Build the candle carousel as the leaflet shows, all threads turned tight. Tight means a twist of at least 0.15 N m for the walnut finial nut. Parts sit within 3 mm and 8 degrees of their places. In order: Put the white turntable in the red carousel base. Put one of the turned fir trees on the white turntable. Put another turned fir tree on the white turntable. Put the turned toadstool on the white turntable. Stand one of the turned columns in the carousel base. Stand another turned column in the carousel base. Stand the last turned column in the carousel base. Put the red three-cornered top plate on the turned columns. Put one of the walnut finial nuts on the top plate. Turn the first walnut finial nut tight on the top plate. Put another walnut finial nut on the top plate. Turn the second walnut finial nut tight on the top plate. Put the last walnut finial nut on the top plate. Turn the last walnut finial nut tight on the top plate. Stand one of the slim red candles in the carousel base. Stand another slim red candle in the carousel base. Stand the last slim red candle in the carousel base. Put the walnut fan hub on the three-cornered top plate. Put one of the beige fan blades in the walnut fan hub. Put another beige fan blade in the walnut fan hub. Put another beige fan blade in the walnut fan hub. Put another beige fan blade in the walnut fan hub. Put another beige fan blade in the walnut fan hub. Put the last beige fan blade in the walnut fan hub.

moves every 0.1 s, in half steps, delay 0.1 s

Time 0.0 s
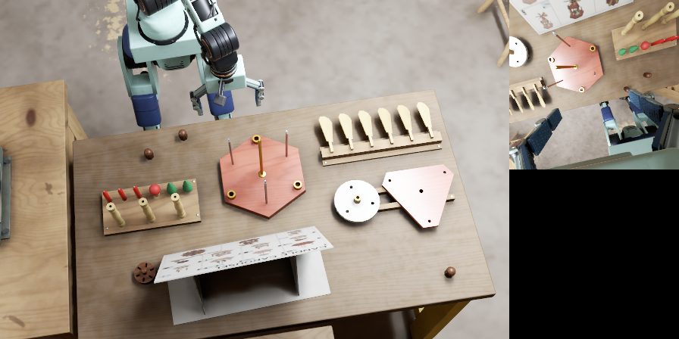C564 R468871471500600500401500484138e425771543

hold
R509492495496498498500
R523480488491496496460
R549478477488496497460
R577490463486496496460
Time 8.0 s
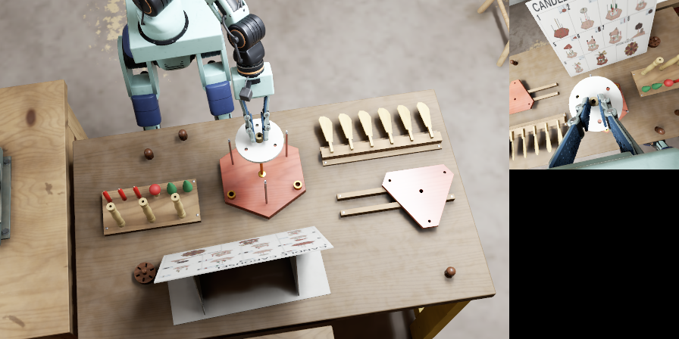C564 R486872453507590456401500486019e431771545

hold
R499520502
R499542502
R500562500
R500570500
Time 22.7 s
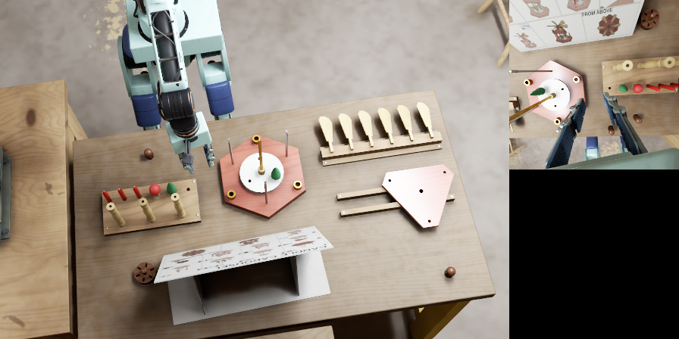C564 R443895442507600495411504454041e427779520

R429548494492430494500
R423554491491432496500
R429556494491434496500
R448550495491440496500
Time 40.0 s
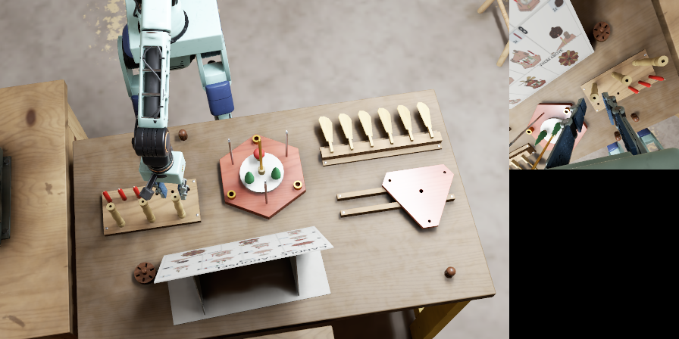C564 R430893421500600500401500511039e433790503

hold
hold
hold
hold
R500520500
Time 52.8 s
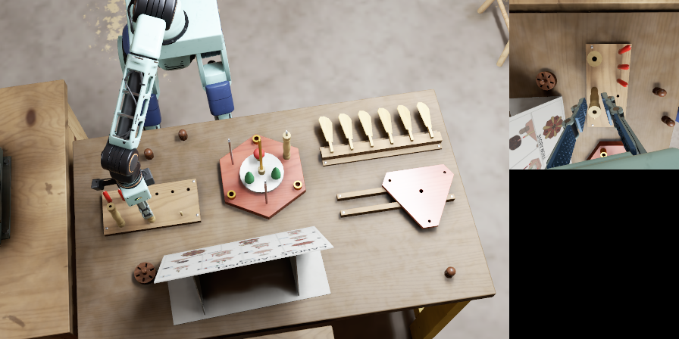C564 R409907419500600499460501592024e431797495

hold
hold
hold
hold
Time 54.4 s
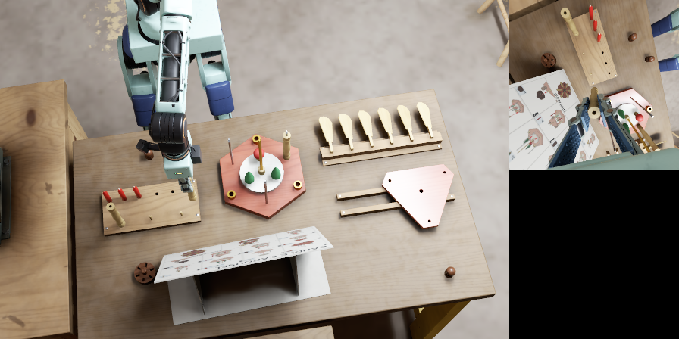C564 R447876423499600500497500600018e446789511

R609458514501520498500e542510514
R610460512501520498500
R606464511500520500500
R600468510500522500500
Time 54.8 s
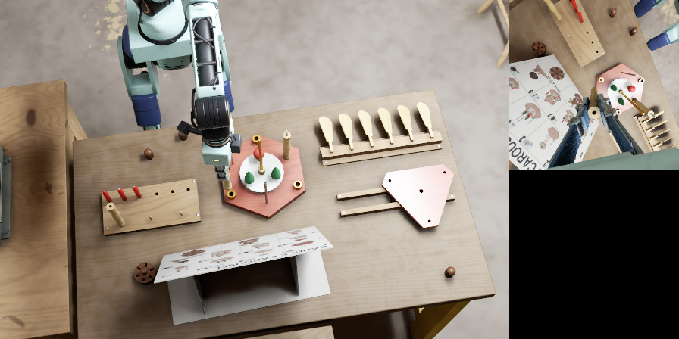C564 R468868426499600499510501599018e453791513

R587478509501526498500
R573488507501526498500
R544504504501522498500
R519516502500518500500
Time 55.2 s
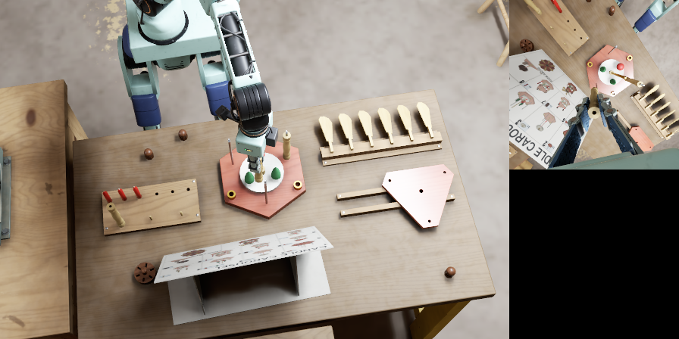C564 R489863429499600500530501595018e461796512

R504512500
R500504500499504497500
hold
R500500500500500500500
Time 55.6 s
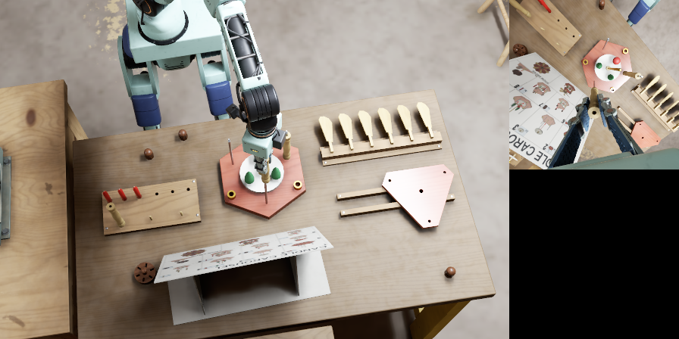C564 R490865429500600499537501593018e461796513

hold
R500500500
hold
hold
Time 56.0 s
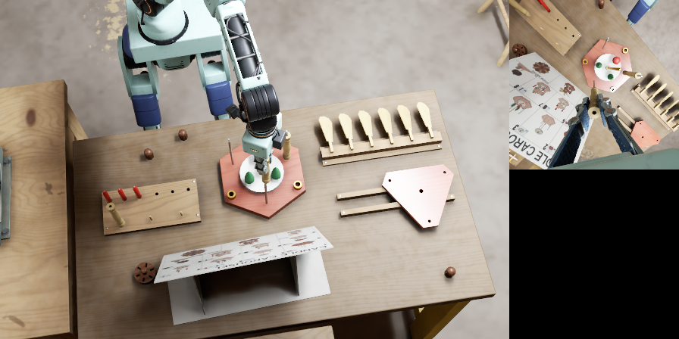C564 R490865429500600499537501593018e462797513

hold
R499502502
R496506505497500501500
R496508505
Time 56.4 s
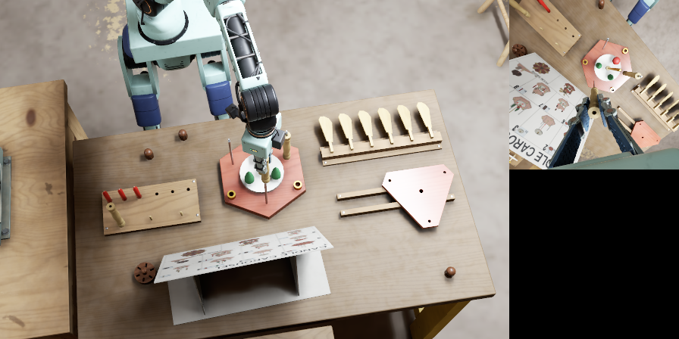C564 R489866429499600499537501593018e462796514

R499508502
R500510500
R500512500
R500510500
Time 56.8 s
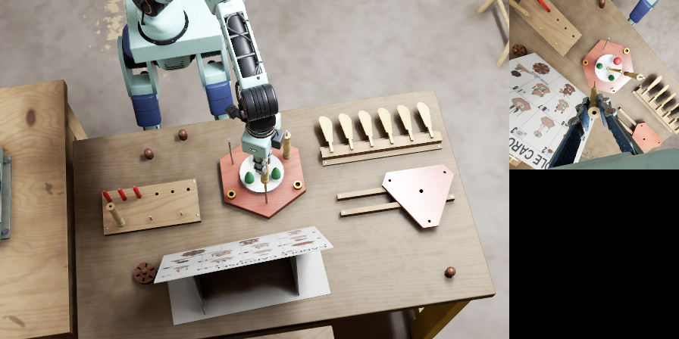C564 R489868430499600498537502593018e462795514

R500510500
hold
R500502500
hold
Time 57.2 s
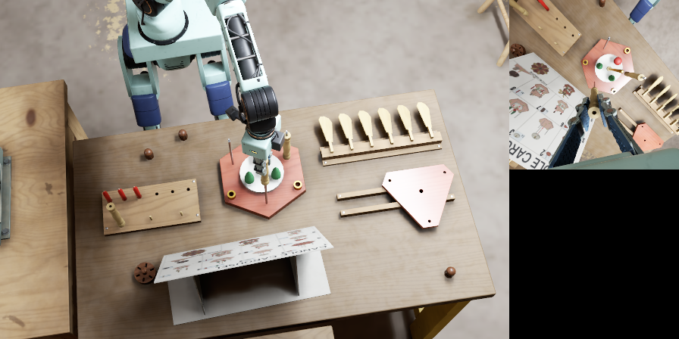C564 R489869430499600498536502593018e462796514

hold
R500522500
R500548500
R500570500
R501598498
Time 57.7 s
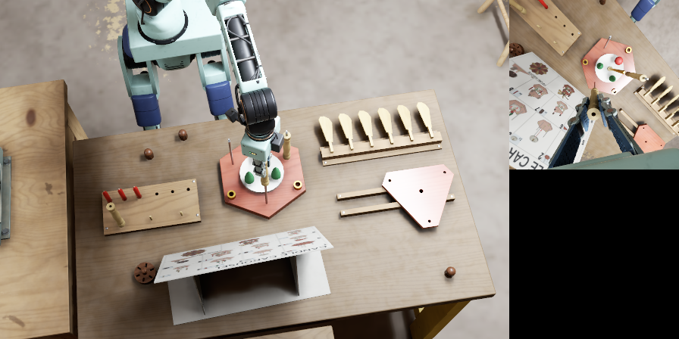C564 R489877430500600498537502593018e463797514

R500588500
R499580502
R500576500
R498570499
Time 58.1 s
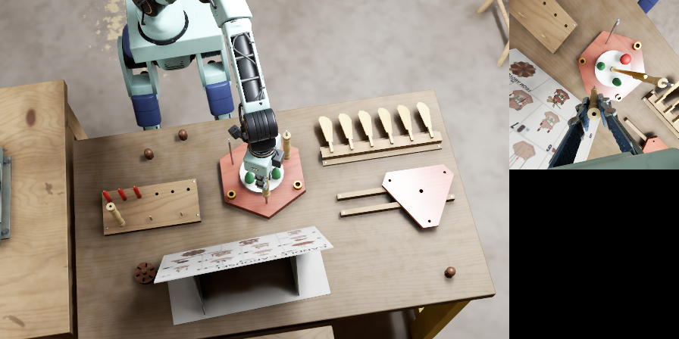C564 R489894429500600498536502593018e466800513

R497552501
R497534501
R497522501
R498514499
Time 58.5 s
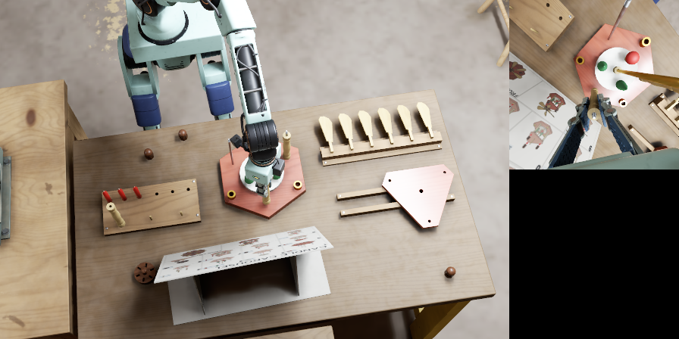C564 R489904429499600498536502593018e468803511

R498506499
hold
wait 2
R497504501
R497508501
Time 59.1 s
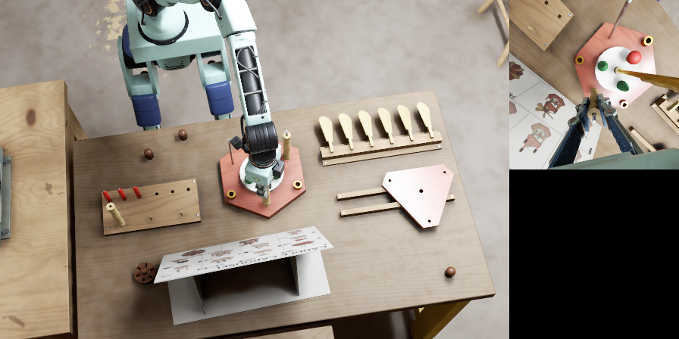C564 R489906429500600498536502593018e468804510

R498510499
R498508499
hold
hold
R500500500500500500500
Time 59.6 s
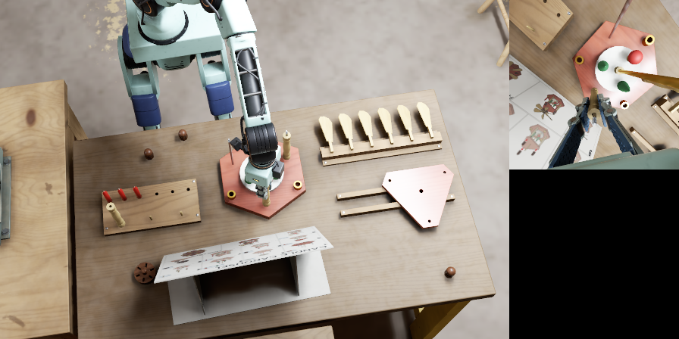C564 R489907429500600498536502593018e468805510

hold
hold
hold
R500500500500500500512
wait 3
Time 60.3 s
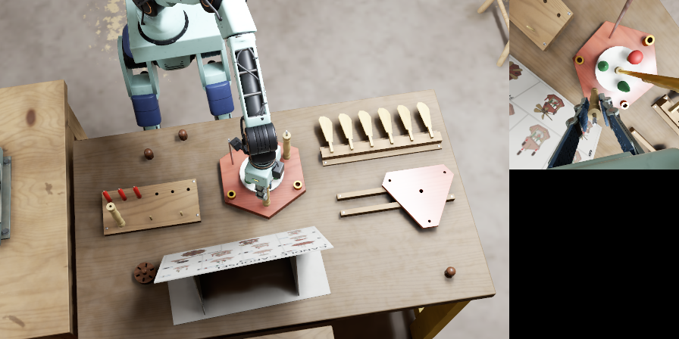C564 R489907429500600498536502593029e468804510

R500492500
R500474500500498500500
R499450502500492500500
R499424502500484500500
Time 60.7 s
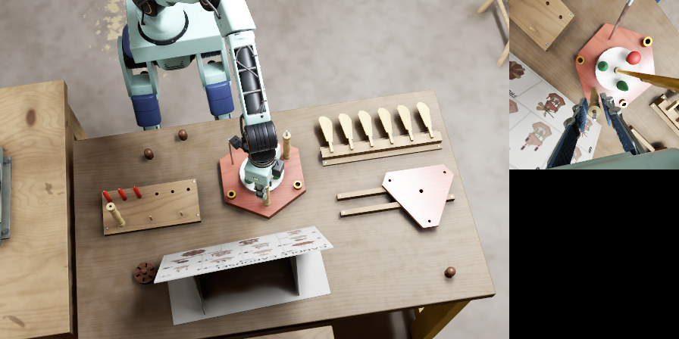C564 R489901429500600498534502594030e467802511

R489406500500476500500
R467400497500470500500
R439420491502468501508
R410454488502468501500
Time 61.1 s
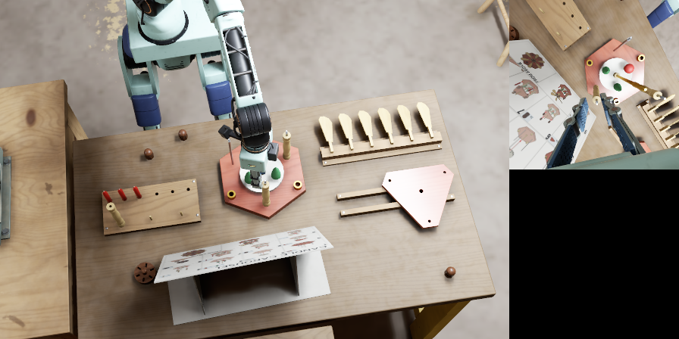C564 R482882429500600498514502599031e459794513

R391488486502470501500
R384504486500472500500
R383508485500472500500
R383510485501474503500
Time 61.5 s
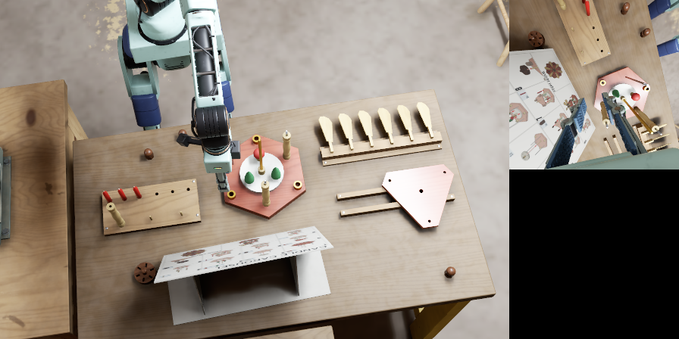C564 R461880426500600499495502600038e451790512

R383512485501474503500
R384512486500474500500
R383510485500474500500
R383508485500474500500
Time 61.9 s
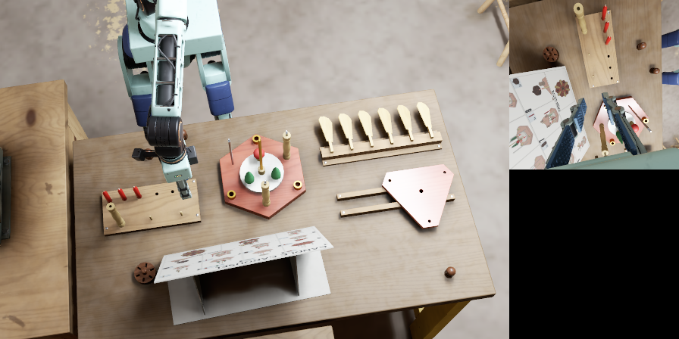C564 R432883421500600499473501596038e438789507

R385510484499474502500
R384510486499474502500
R388510487500474500500
R393512487500476500500e458518471
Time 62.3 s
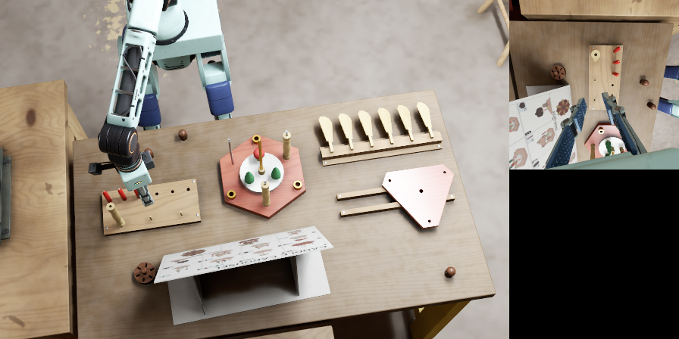C564 R407885418500600500454500589038e427791501

R400516486499480502500
R420522490499480502500
R444528494500482500500
R469530496500486500500
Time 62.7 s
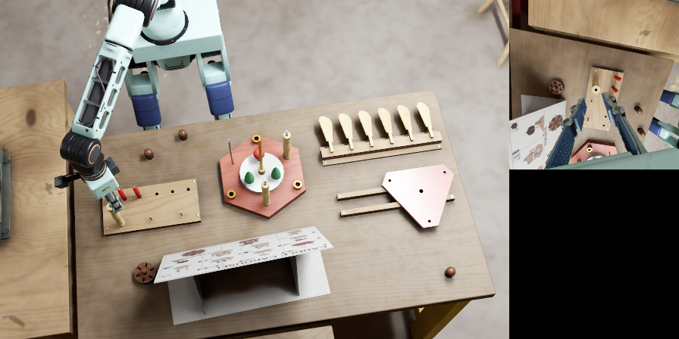C564 R389890416500600500441500581038e419795495

R490524498499492502500
R500512500
hold
hold
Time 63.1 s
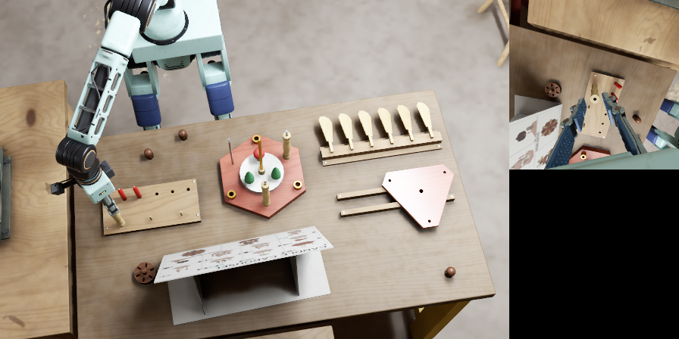C564 R388893416500600500438500579038e419796494

hold
hold
R497520501
R497540503
R497552501
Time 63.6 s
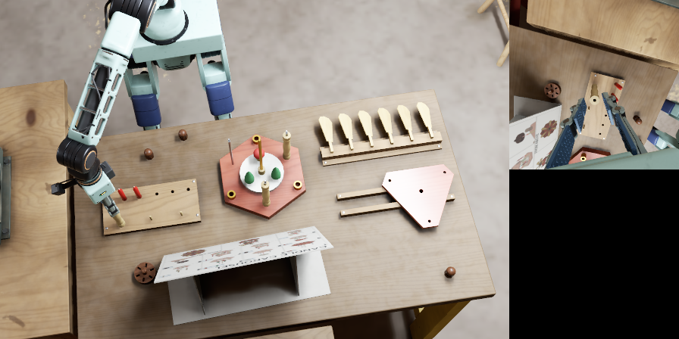C564 R387897416499600500438500579038e419797493

R500550500
R500544500
R500530500
R499516502
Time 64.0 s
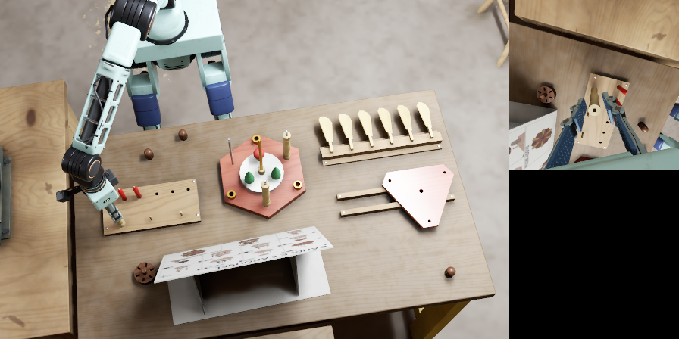C564 R387906416499600500438500579038e418800490

hold
hold
hold
R501500498500500500461
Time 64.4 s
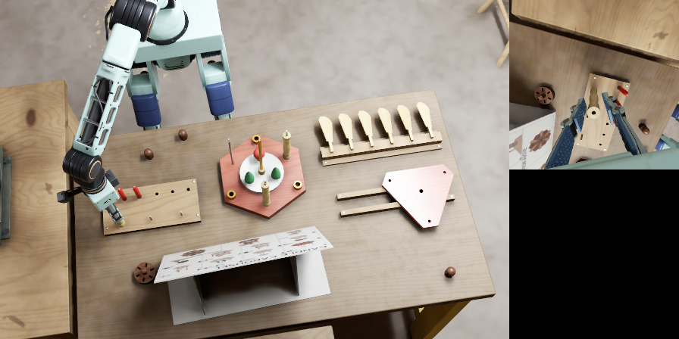C564 R387907416499600500438500579038e418800490

hold
hold
hold
hold
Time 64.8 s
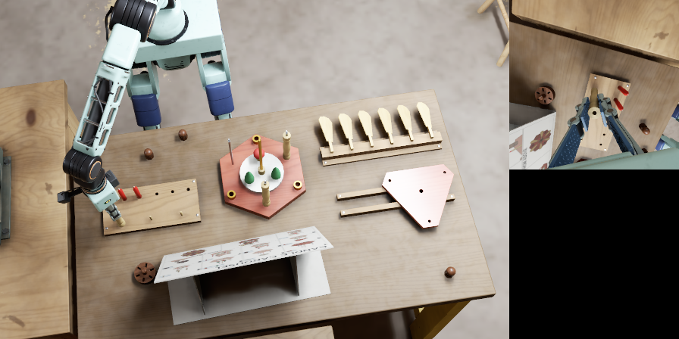C564 R387907416499600500438500579019e418801490

hold
hold
hold
R500478500
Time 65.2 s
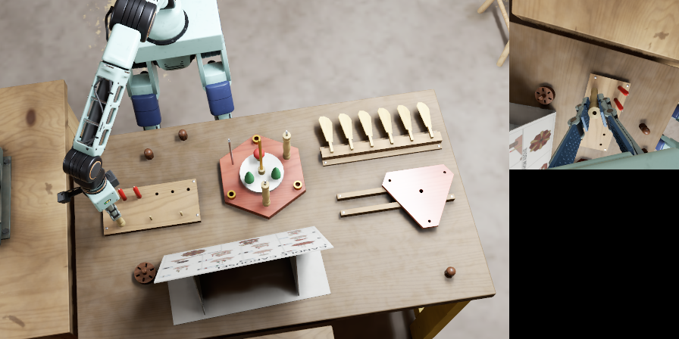C564 R387907416499600500438500579018e418801490

R503454503500496500500
R515438511500482500500
R532434518500466500500
R560434532500460500500
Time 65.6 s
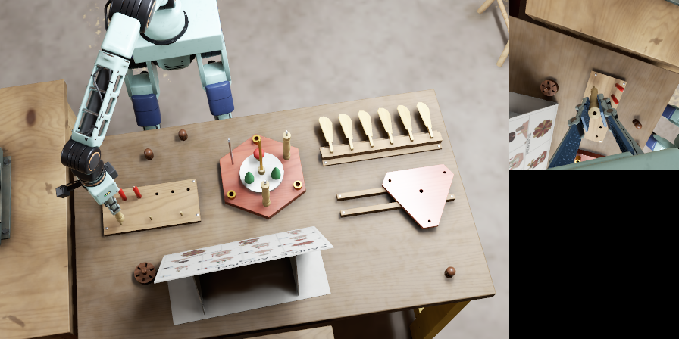C564 R391895418499600499428500570018e419794496

R584438547501462498500
R596444554502466501500
R603448555502470501500
R605452555503474499500
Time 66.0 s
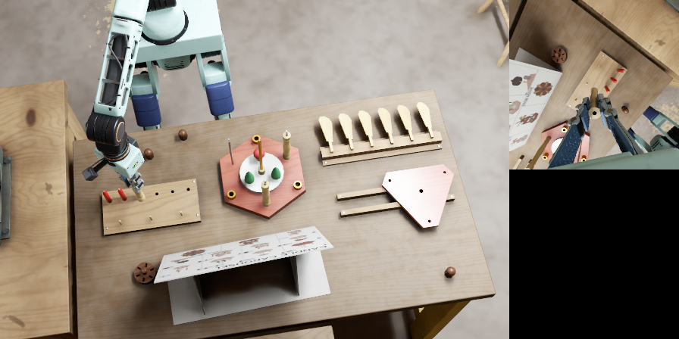C564 R410883429499600499413500549018e425783512

R606454558503474499500
R604456557503472499500
R604458557503470499500
R606456558502470501500
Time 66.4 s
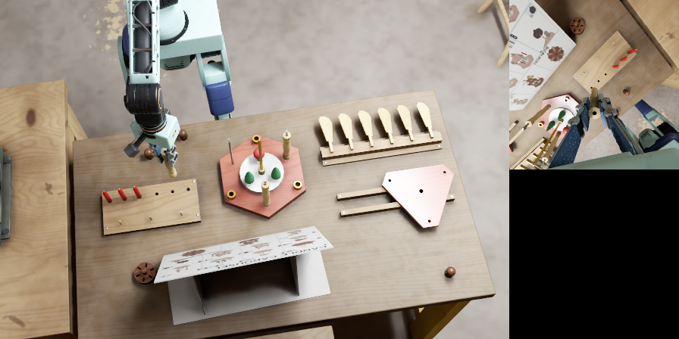C564 R430874440500600499405500532018e427777523

R604458557502474501500
R603462555503474499500
R599468553503470499500
R587478546501466498500
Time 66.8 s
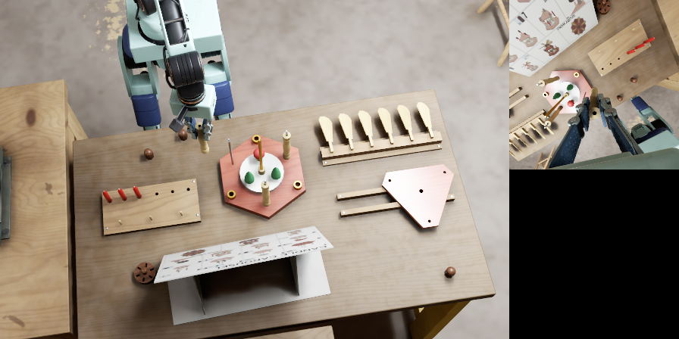C564 R456864454499600500400499509018e429773535

R569488538501464498500
R543504522501470498500
R518514510501478498500
R504514502
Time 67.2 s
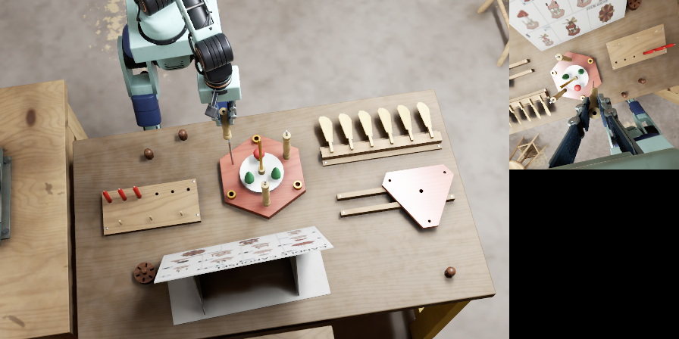C564 R466864459500600500401500488018e429772537

R500506500500496500500
hold
hold
hold
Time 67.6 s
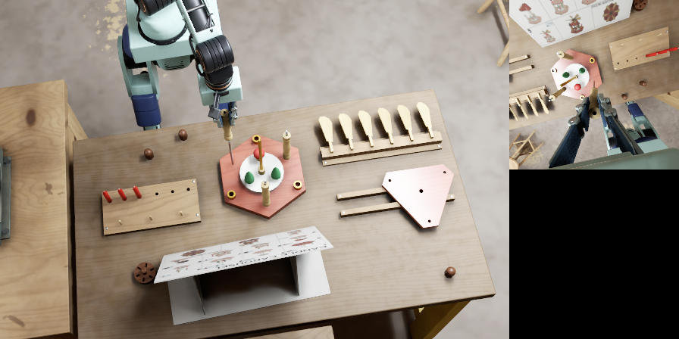C564 R466865459500600500401500485018e429773537

hold
R501504498
R502508496502500501500
R501510498
R501510498
R500510500
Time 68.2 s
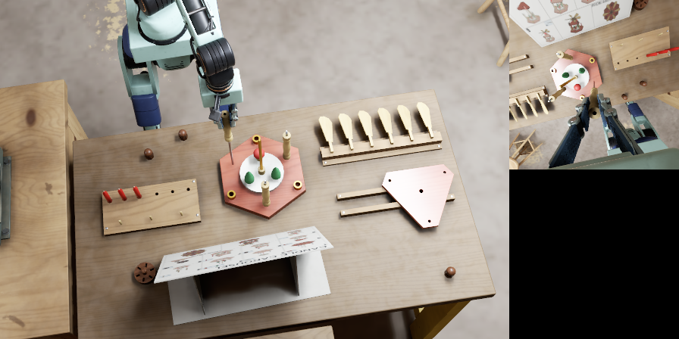C564 R466867459500600501401500485018e430773536

R500510500
R500510500
R500506500
R500502500
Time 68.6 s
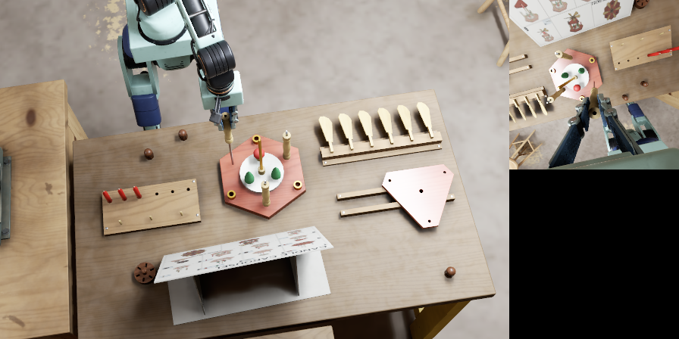C564 R466869459500600501401500485018e431773535

hold
hold
R500522500
R500548500
R500568500
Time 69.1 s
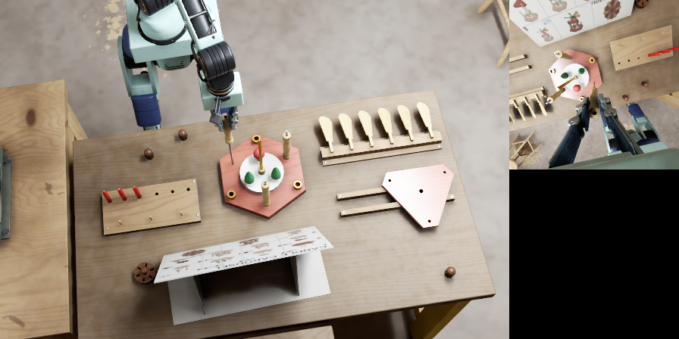C564 R466872459500600501401500485018e432774534

R498578499
R498584499
R500584500e527516472
R500576500
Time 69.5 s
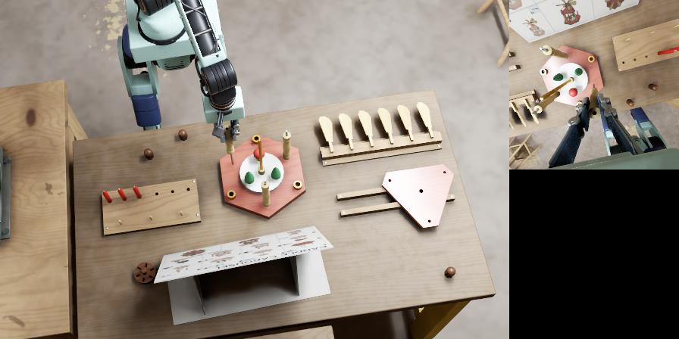C564 R466890459499600501401500485018e436777528

R500566500
R498550499
R500534500
R500522500
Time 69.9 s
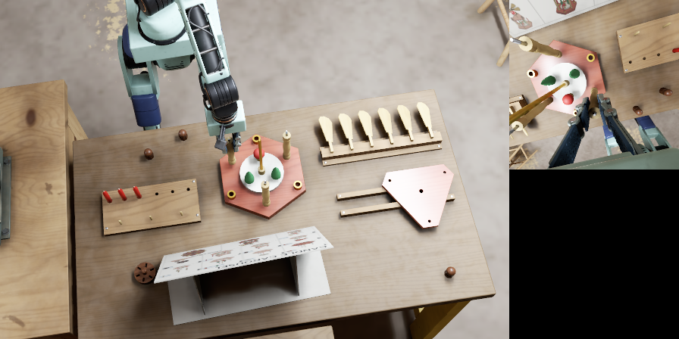C564 R466903459499600501401500485018e440780523

R500514500
R500506500
hold
hold
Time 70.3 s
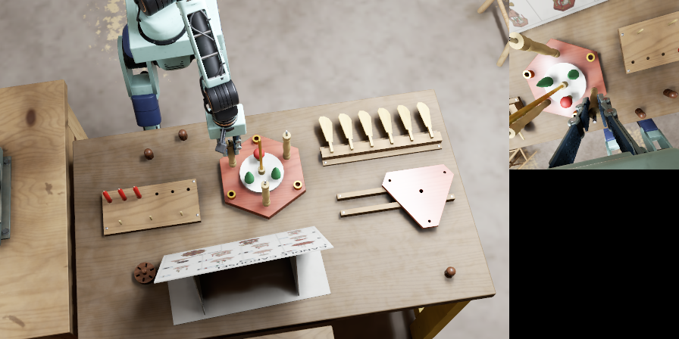C564 R466905459500600501401500485018e440780522

R500500500500500500512
hold
hold
hold
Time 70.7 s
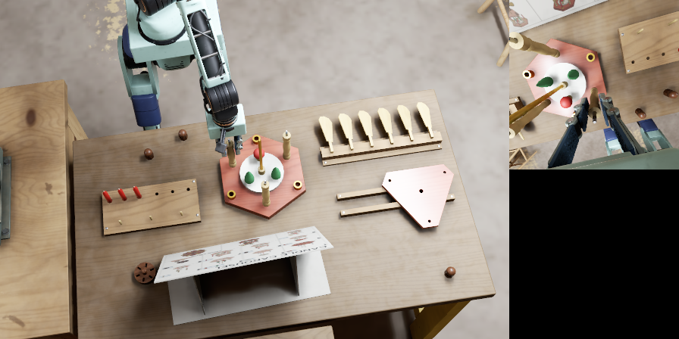C564 R466906459500600500401500485030e440780522

R500496500
R500480500
R500460500500502500500
R500436496
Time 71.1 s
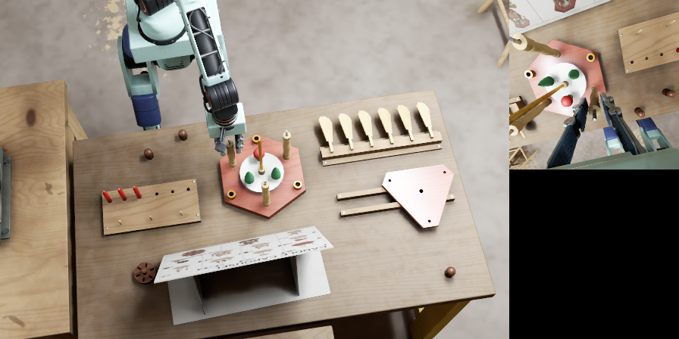C564 R466901459500600500401500485030e439779524

R497420486500502500500
R494420458500504500500
R490434433500506500500
R485456407
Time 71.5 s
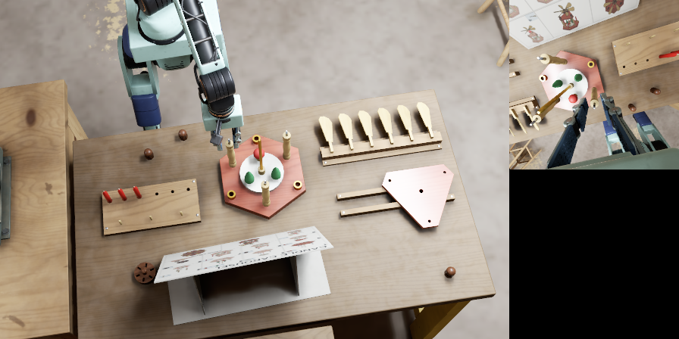C564 R465886453500600500401500487030e436777527

R483476397500504500500
R482490399
R484494406500502500500
R486494420
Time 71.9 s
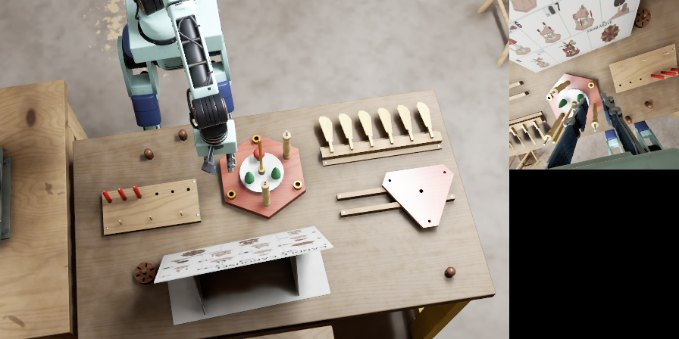C564 R461881429500600501401500490030e439786511

R491498435498502499500
R494502458
R496506474497502501500
hold
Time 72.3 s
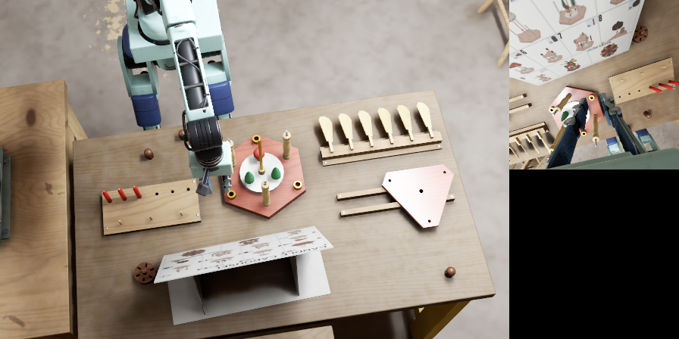C564 R460881419500600500400500491030e440792503

R499502497
R500500500
hold
hold
B500501500
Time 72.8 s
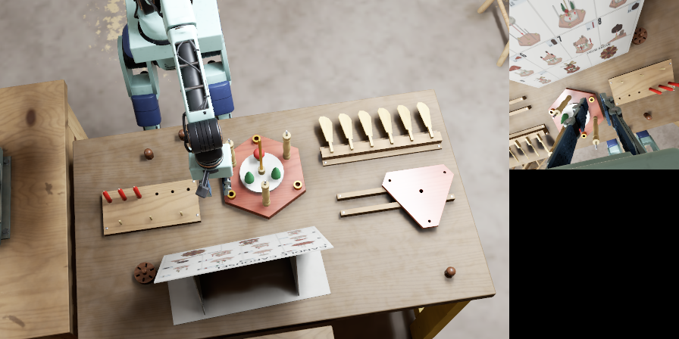C564 R460881419499600500400499491030e440792503

B500503500
B500506500
B500509500
B500512500
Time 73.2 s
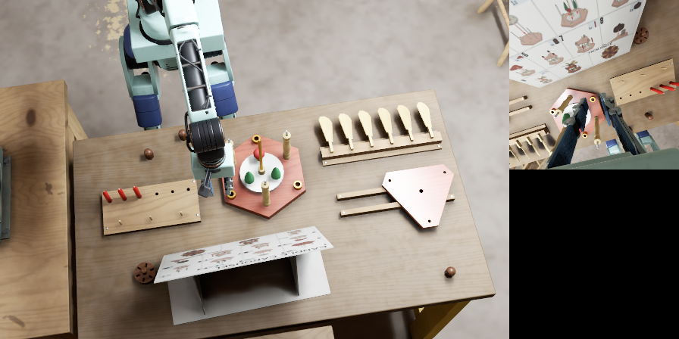C564 R462881419499600500400499491030e442792503

R500500500 B501514500
B501516500
B500518500
B500520499
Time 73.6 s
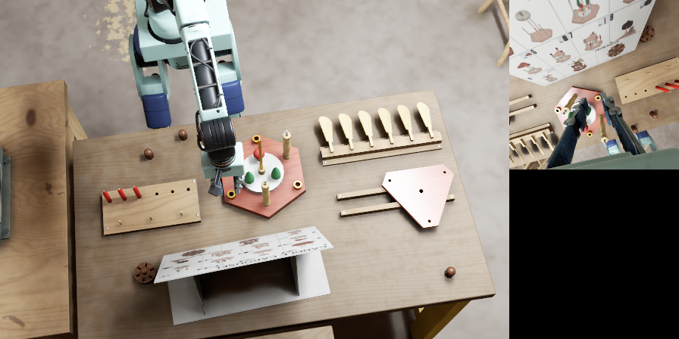C564 R467881420499600500400499491030e447792504

B501523499
B501525500
B500526500
B500528500
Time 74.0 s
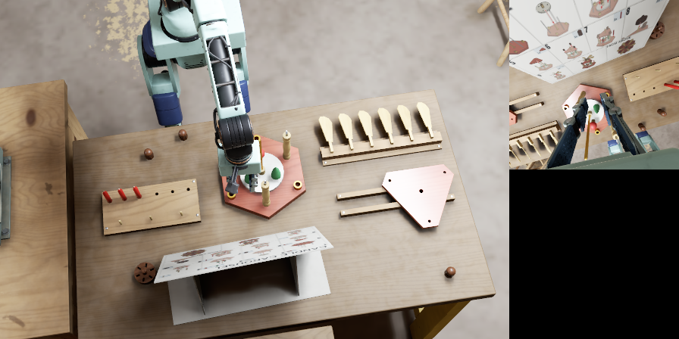C564 R479881421499600500400499491030e459792506

B501530500
B501532500
B501533499
B501535499
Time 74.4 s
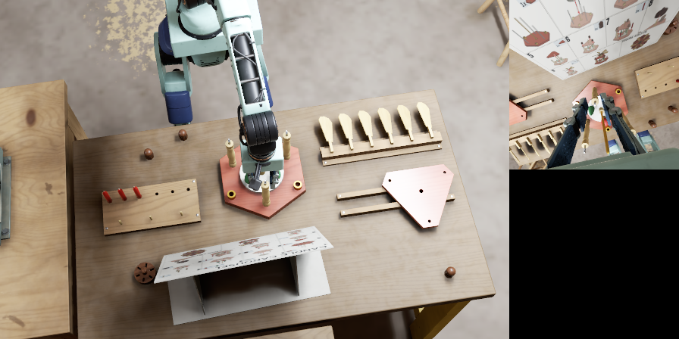C564 R490881423499600500400499491030e469792507

B501536500
B501536500
B501538499
B501539499
